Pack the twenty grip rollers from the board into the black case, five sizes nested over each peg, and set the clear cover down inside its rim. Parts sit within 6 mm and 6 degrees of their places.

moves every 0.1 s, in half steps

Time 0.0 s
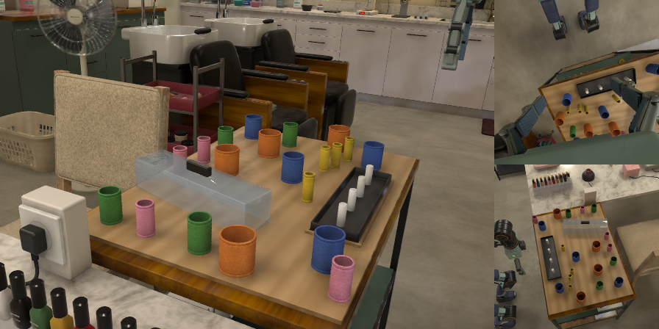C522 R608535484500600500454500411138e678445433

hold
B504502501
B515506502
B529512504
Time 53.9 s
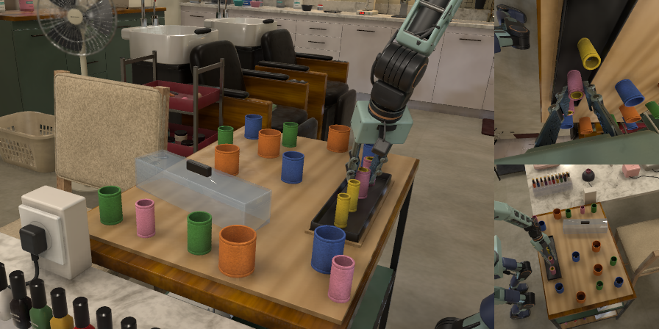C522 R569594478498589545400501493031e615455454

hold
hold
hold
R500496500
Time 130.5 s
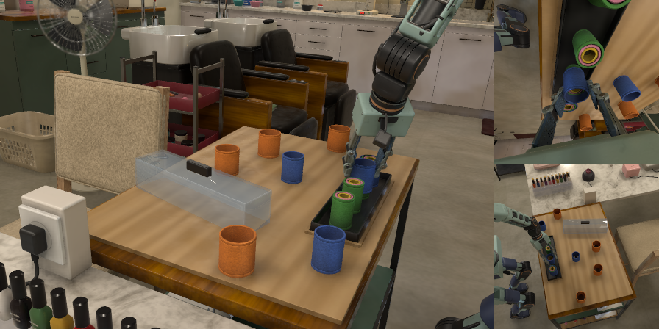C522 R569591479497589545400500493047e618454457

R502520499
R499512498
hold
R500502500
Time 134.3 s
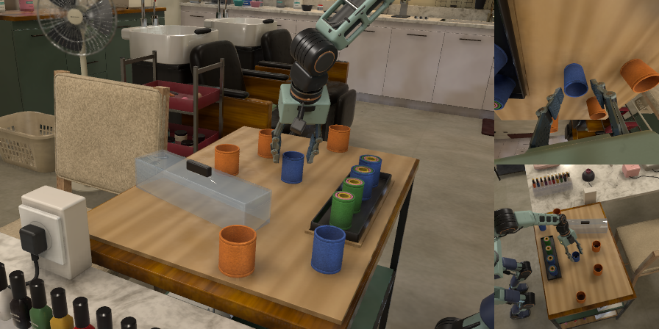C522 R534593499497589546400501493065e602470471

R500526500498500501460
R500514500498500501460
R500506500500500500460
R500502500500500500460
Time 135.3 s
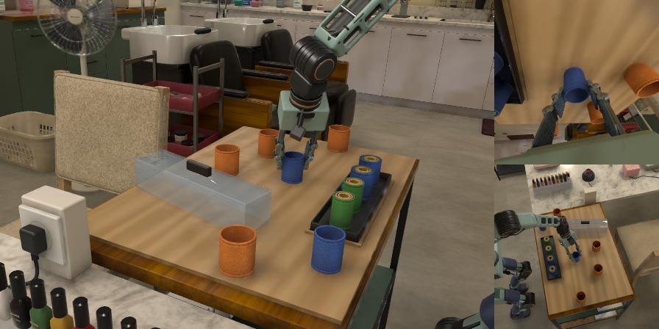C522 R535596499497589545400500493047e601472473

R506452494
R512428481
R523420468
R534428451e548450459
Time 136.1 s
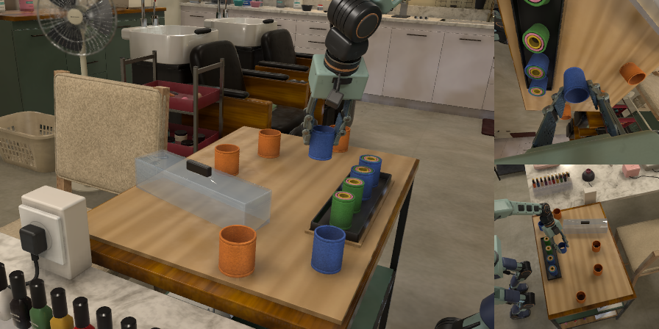C522 R548574480496589545400499493047e618454457

R556502420e524476454
R550504430e521482460
R541504442e514488469
R528508461499502498500e506494483
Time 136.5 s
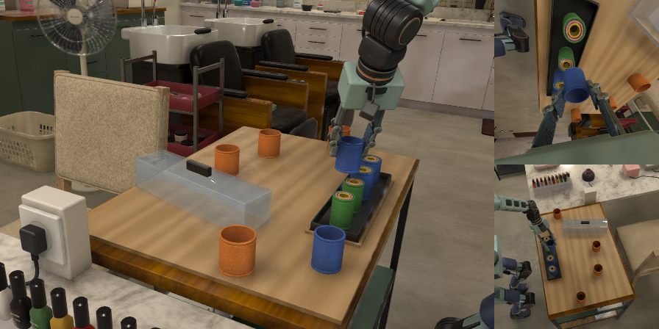C522 R559574465496589545400500493047e623450447

R517510474
R507512489
R502512496
hold
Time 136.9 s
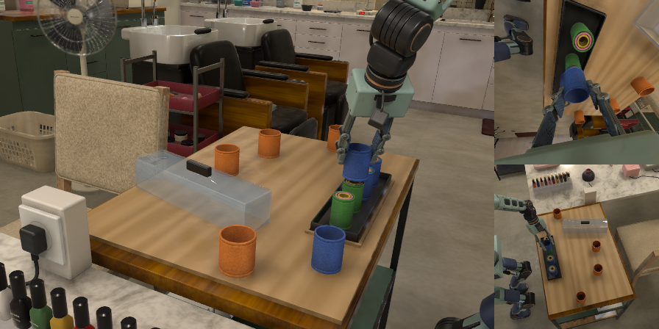C522 R561576462497589545400500493047e622450447

hold
hold
hold
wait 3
R497504499
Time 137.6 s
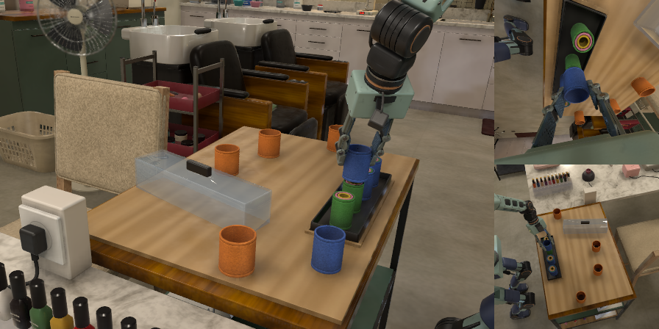C522 R561577462497589545400500493047e622450447

R497506499
R499508498
R500508500
R500512500
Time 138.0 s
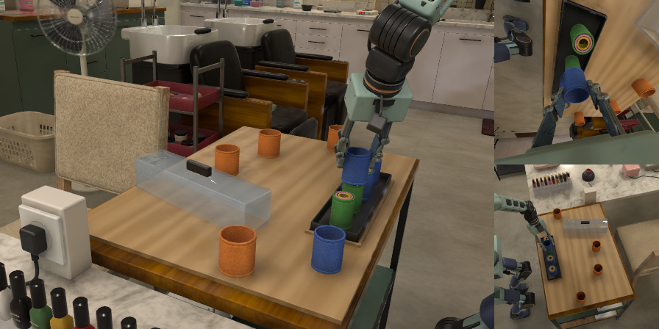C522 R561578462497589545400500493047e620451448

R500516500
R500526500
R500536500
R500544500
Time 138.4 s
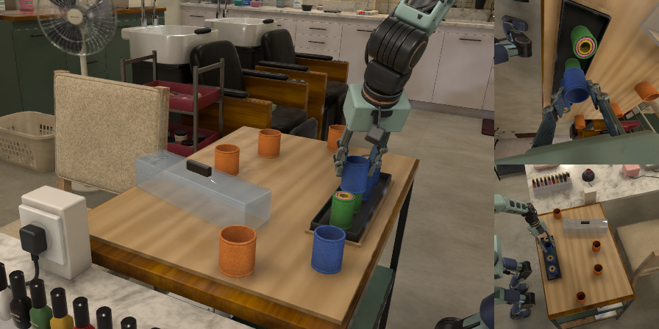C522 R561584462498589545400501494047e616453451

R501546497
R501540497
R502530499
R502518499e486512512
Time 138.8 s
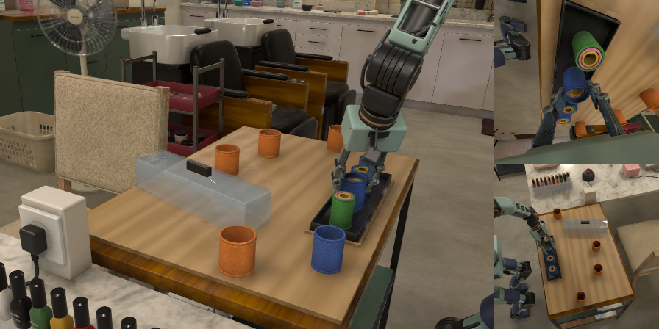C522 R561592461498589545400501494047e608458454

R500512500
hold
R500502500
hold
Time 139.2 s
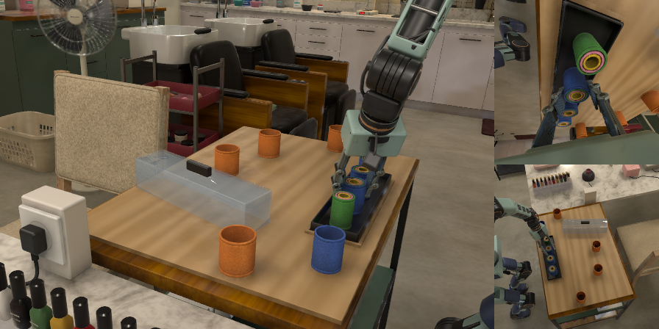C522 R561594461497589545400500493047e607459455

hold
hold
R500500500500500500513
hold
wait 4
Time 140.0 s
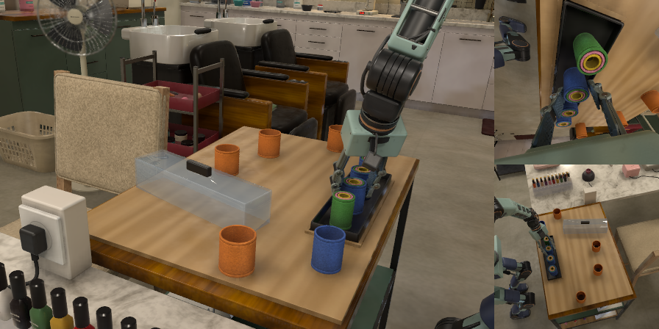C522 R561594461497589545400500493059e607459455

hold
hold
R500486500
R500462500
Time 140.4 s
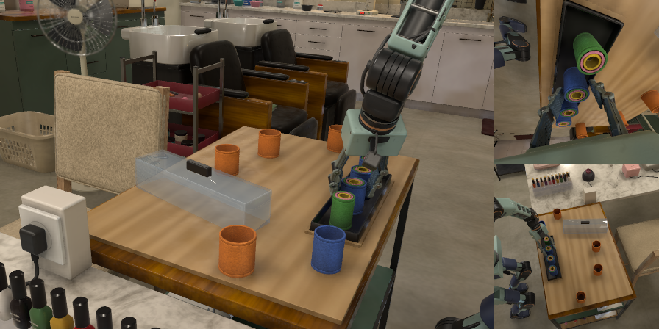C522 R561593461497589545400500493061e608458455

R500444500
R499442498
R494456485500498500500
R485478465500496500500
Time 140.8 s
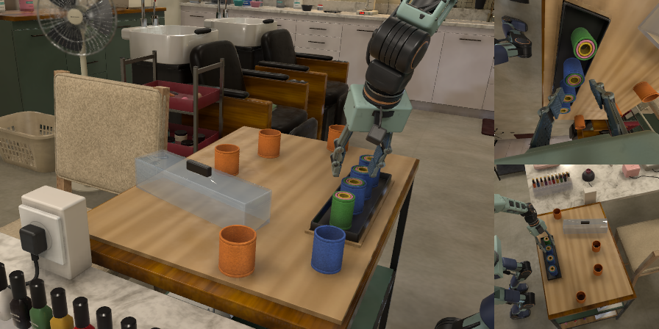C522 R561582460497589545400500493061e617452449

R475494440500492500500e476508495
R467502422500488500500e460516498
R463502411500486500503
R459500404500484500500
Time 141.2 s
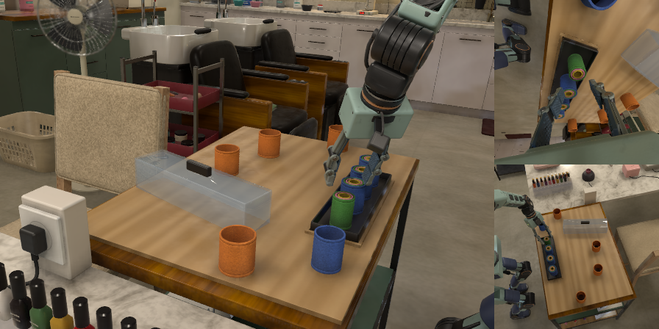C522 R555581444493589545401500485062e610455447

R460500401500482500503
R460500401500482500500e449526478
R462502409500484500500e451528479
R466504420498486501500e457524476
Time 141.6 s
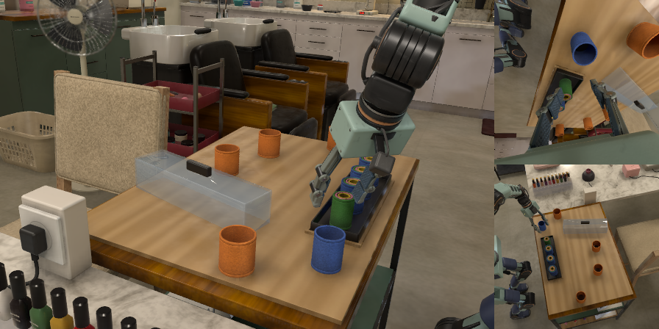C522 R546581423488589544404501473065e599460442

R475504436498490501500e468518479
R483504457
R489506476500498500500
R494508490
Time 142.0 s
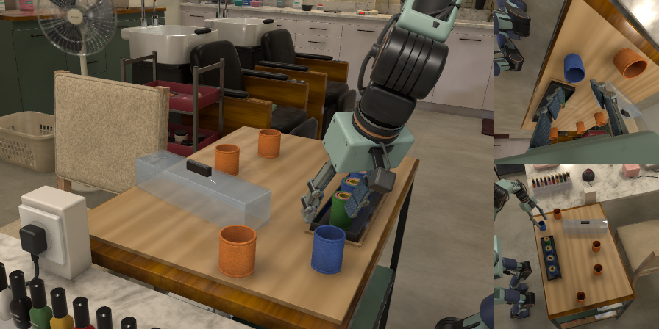C522 R542582413486589543405500468065e593464438

R500508496498498501500
hold
R500500500
hold
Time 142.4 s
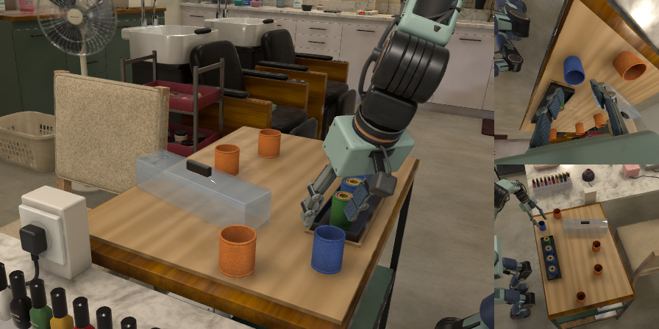C522 R542583412485589543405500467065e593464438

hold
hold
R499514498
R500532496
R500546496
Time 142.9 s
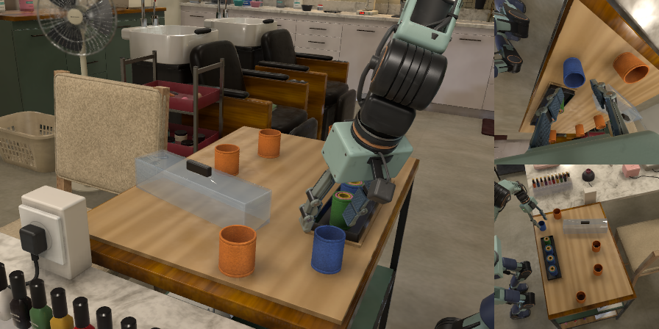C522 R542586412485589543405500468065e590466437

R500546500
R500536500
R500526500500500500460e482516501
R502514499500500500460e489512504
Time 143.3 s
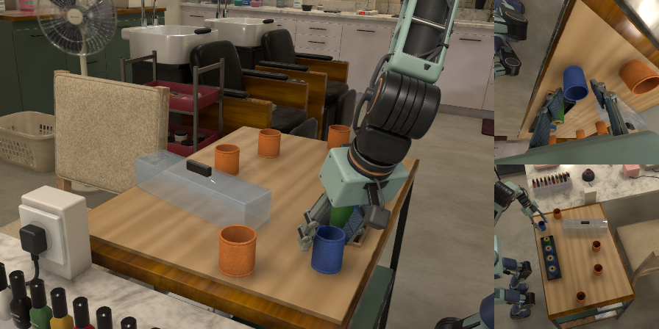C522 R542595412486589543405500468063e585470436

R500506500500500500460
R500502500500500500460
R500502500500500500490
R500502500500500500490
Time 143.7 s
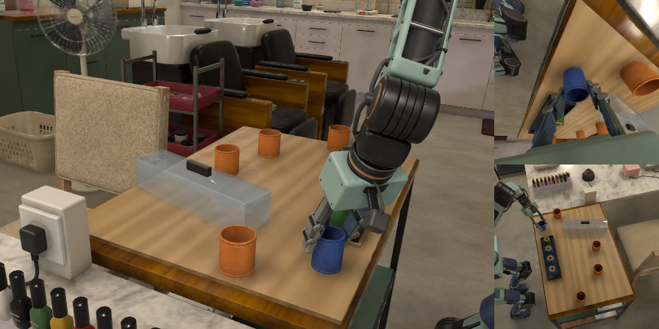C522 R542595412485589543405500468048e585471437

R500502500500500500490
hold
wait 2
R501478502
R503450505500502500500
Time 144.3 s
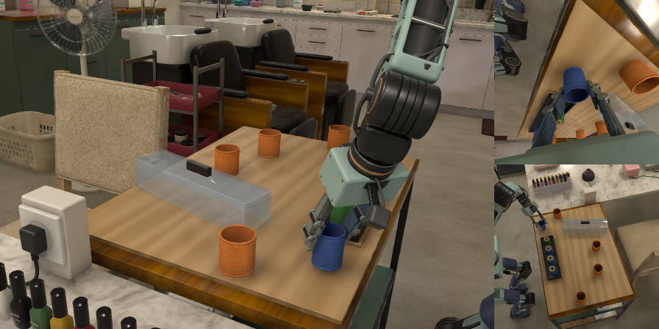C522 R542592412485589543405500468047e586470437

R507424517500508500500
R512418533500514500500e559454519
R519428554500518500500e563456526
R526446575502520499500e565460525
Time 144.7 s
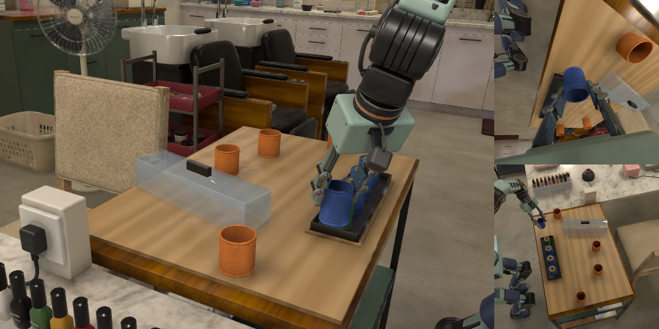C522 R545576421489589544403499477047e599460441

R531472588502520499500e558470522
R533492591502520499500e549478521
R531502583502516499500
R525504569500512500500
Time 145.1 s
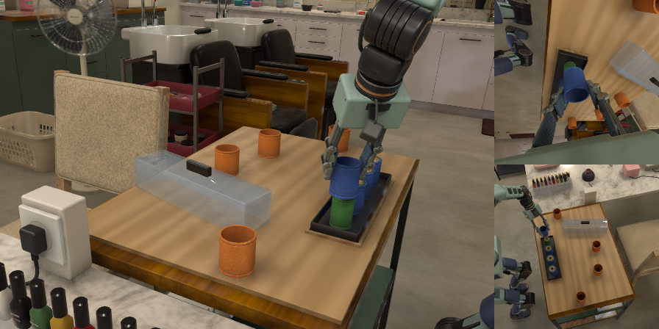C522 R552574439495589545400500490047e610454445

R518506547500508500500
R511508528
R503510514502502499500
R501512506
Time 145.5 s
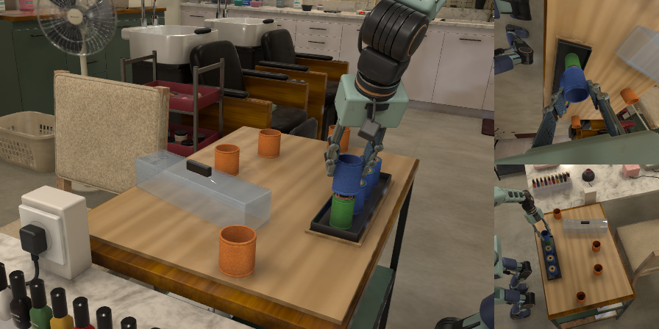C522 R554576445497589545400500493047e613454446

R500508500
hold
hold
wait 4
R497502499
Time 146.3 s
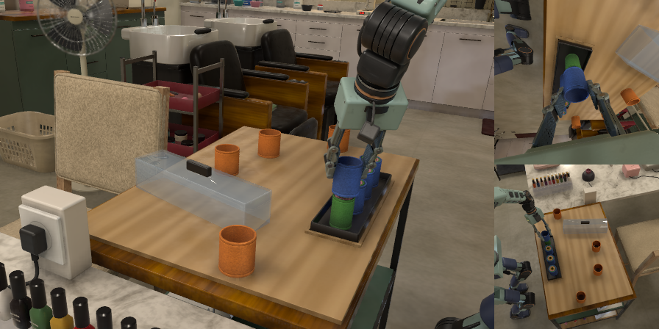C522 R554577445497589545400500493047e612454446

R497504499
R499506498
R499508498
R500512500
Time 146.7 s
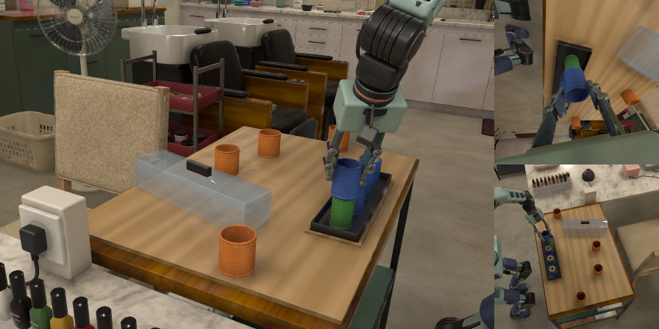C522 R553578445497589545400500493047e610455447

R500516500
R500526500
R500536500
R500544500e465524515
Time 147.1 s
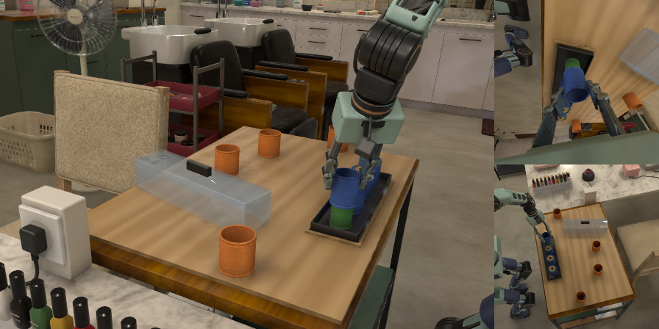C522 R553584445497589546400500493047e606457448

R500546500
R500540500
R499530498
R501520497
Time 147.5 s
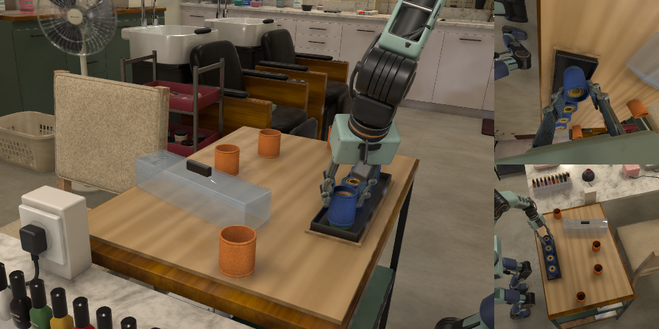C522 R553592445497589546400500493047e599462450

R500512500
hold
R500502500
hold
hold
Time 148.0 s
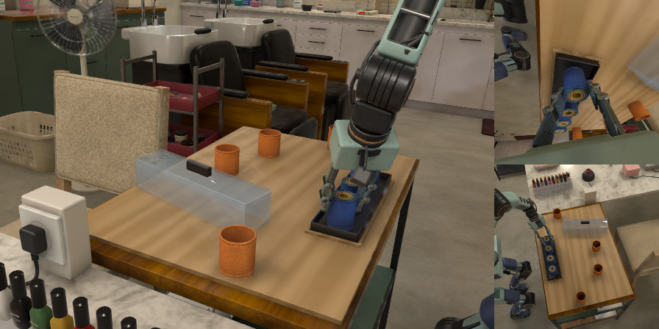C522 R553594445497589545400500493047e598463450

R500500500500500500513
hold
hold
hold
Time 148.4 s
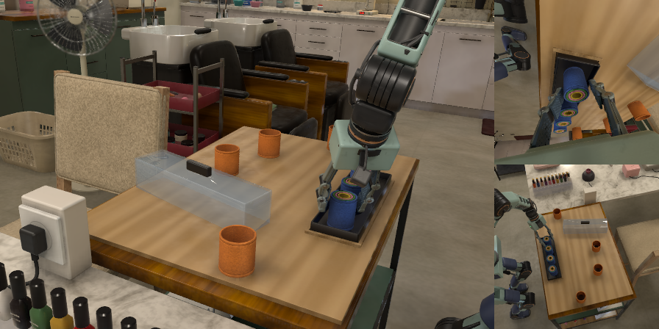C522 R553594445497589545400500493061e598463450

hold
hold
R501486502
R501458506
R505442529
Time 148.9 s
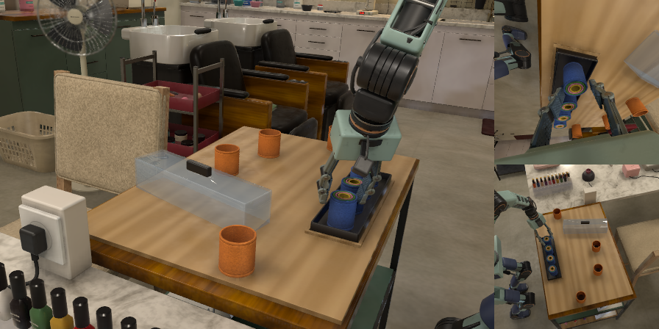C522 R553588446497589545400500493061e601460449

R512446567e569464512
R517466594499502498504e565472521
R519484606e551482522
R519494611500504500510e541490523
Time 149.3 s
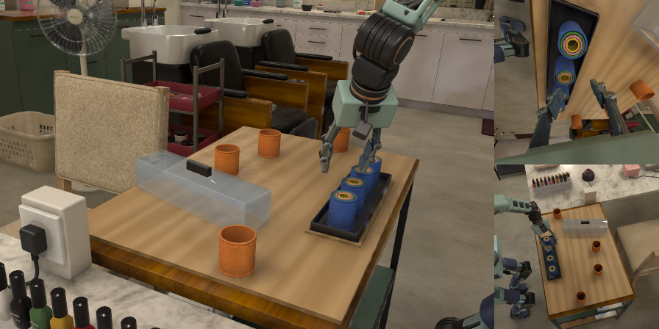C522 R557582466497589545400500494066e615454452

R519498611e533494525
R517500612502502499503e528498525
R519500611502502499500e525502527
R519500611501504502500e521504529
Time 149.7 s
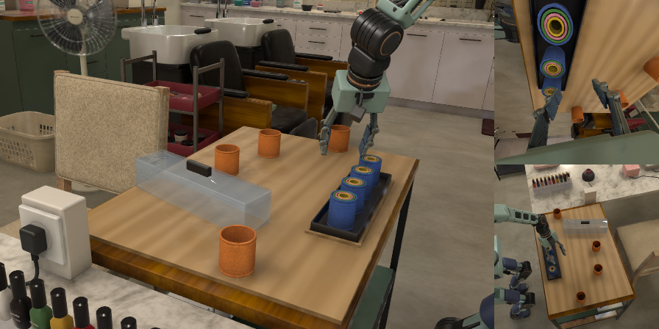C522 R561582491499589545400500496073e621454458

R519498611501504502500e519506533
R517498612e518510536
R517500612502502499500e515514539
R519500611502504499500e514518540
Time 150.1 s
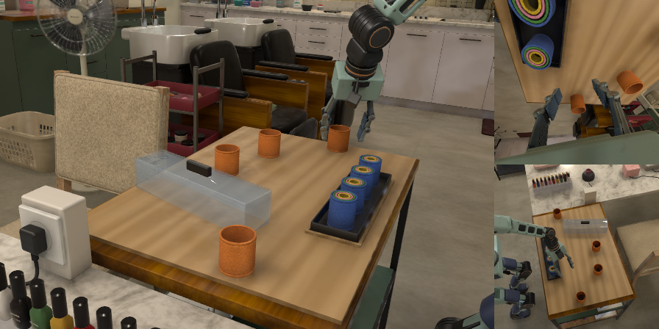C522 R565582515500589545400500499073e625456467

R518498609e515518542
R517498612501502502500e516522544
R517500612501504502500e514526545
R517500607e512528546
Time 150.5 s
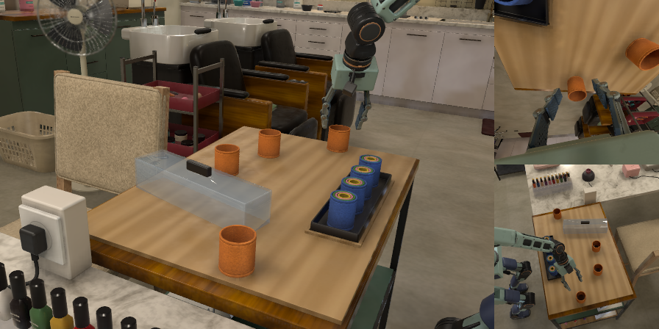C522 R568582540501590545400500501073e629461477

R516500597e510526542
R512502578e508524535
R507504553e505520525
R504504532
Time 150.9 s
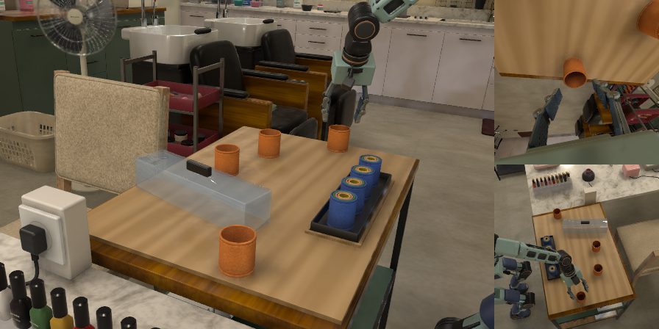C522 R571582555501589545400500501073e631467485

R502506515
R500508504
hold
R500500500500502500500
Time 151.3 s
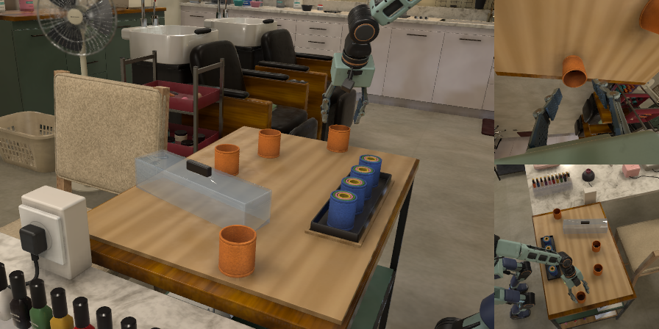C522 R571583556501589545400500501073e630468486

hold
hold
hold
R500516500
R498532501
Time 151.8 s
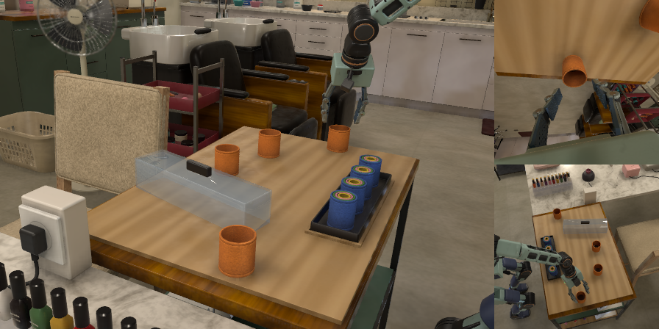C522 R571584556501589545400500502073e630468486

R498546501
R497546499
R500536500
R500524500500500500460
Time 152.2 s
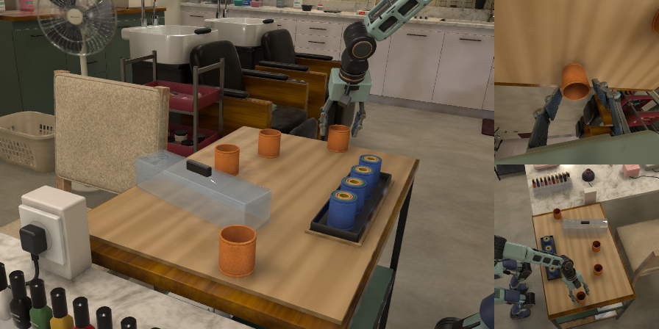C522 R570594556501589545400500502073e626472489

R500512500500500500460
R499506498500500500460
R500502500500500500460
R500502500500500500490
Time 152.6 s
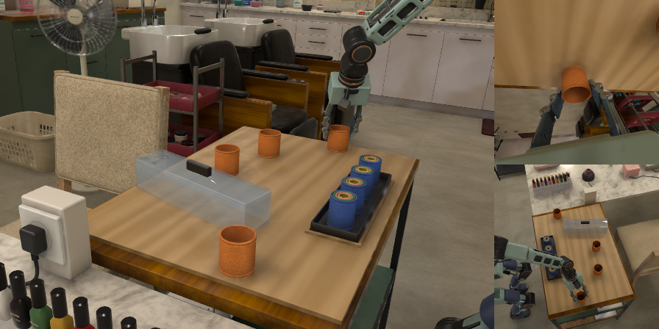C522 R571595556501589545400500502056e625473490

R500502500500500500490
R500502500500500500490
hold
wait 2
R501476497e512488493
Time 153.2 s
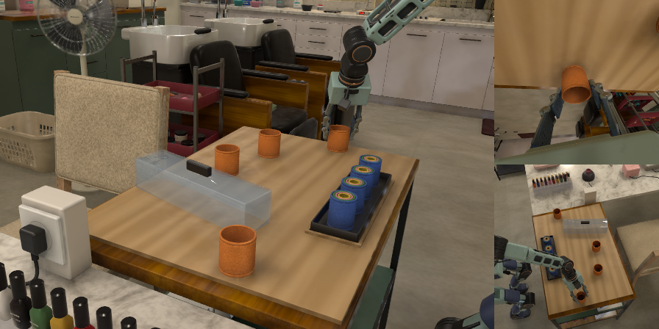C522 R571595556501589545400500502056e626473490

R501450490e521474481
R505428472500498500500e527456462
R506424453e528448448
R507432432e525446438
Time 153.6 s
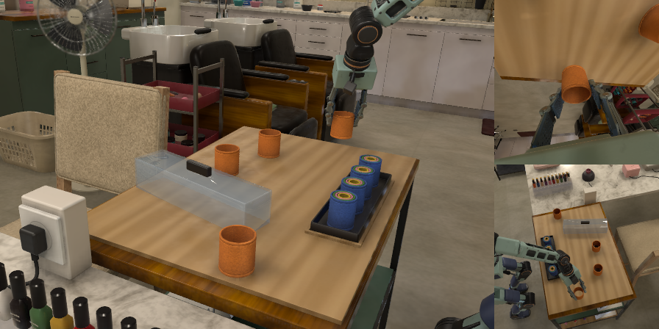C522 R571582550500589545400500501056e631464482

R509450414e517450433
R511468402500498500500e512454431
R511482397
R513494401
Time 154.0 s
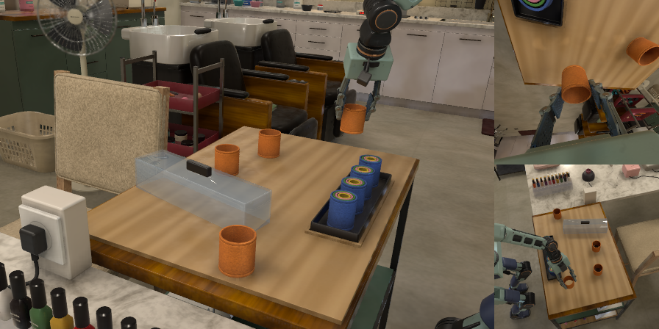C522 R574574530499589546400499500056e634454467

R511500397
R510502396499498498500
R512502399
R511504411
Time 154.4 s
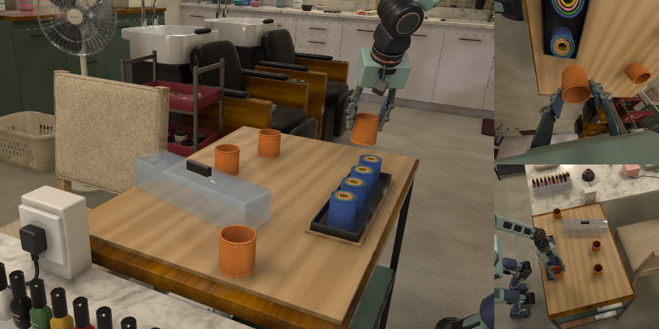C522 R576573508499589546400500499056e635448453

R508506424497500499500
R504508447
R504510466
R503512485
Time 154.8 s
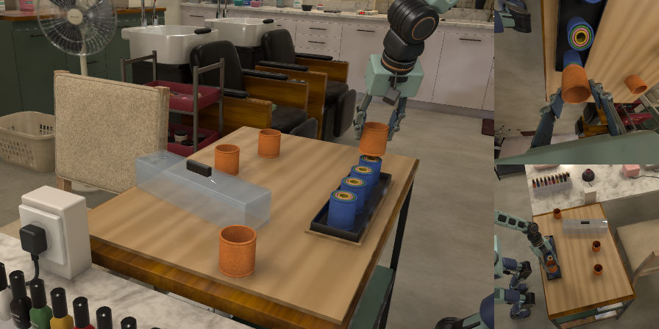C522 R578575496499589546400500499056e635447447

R500512496
hold
hold
R500500500
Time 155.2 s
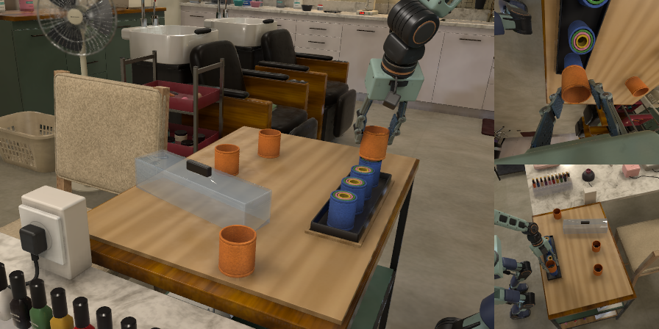C522 R578577495499589545400500499056e634447448

hold
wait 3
R498502501
R496504500
R497506499
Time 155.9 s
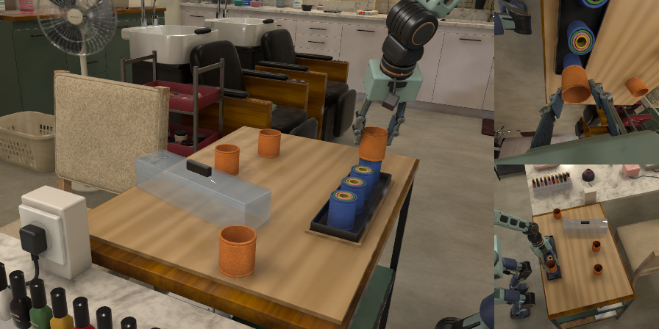C522 R577577495499589545400500498056e633448449

R500508500
R500512500e498506517
R500516500
R500526500
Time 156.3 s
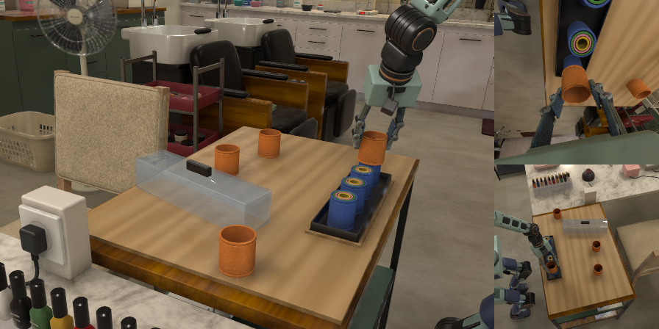C522 R577580496499589545400500499056e632449452

R499536498
R500544500
R500546500
R502540499
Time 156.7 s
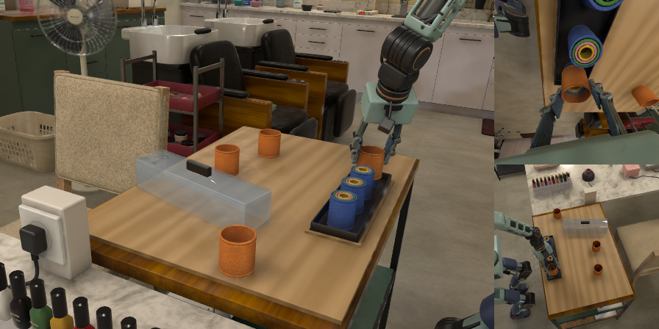C522 R577590495500589545400500499056e627453460

R499530498
R499520498
R500512500
hold
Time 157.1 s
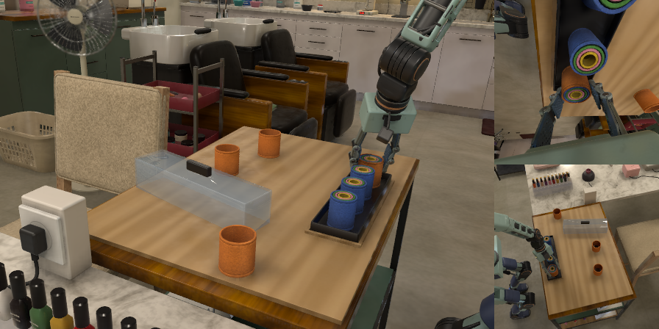C522 R577594495500589545400500499056e623455463

R500502500
hold
hold
R500500500500500500513
hold
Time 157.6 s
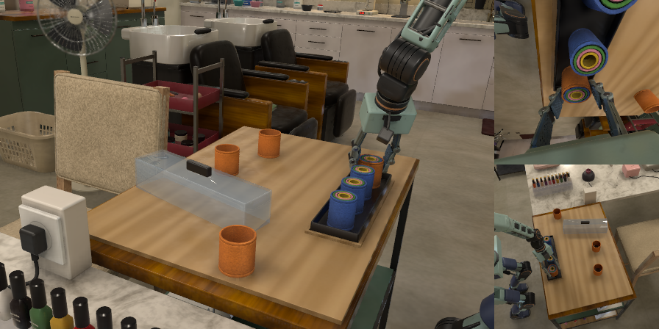C522 R577594495500589545400500499063e623455463

hold
hold
R500496500
R500476500
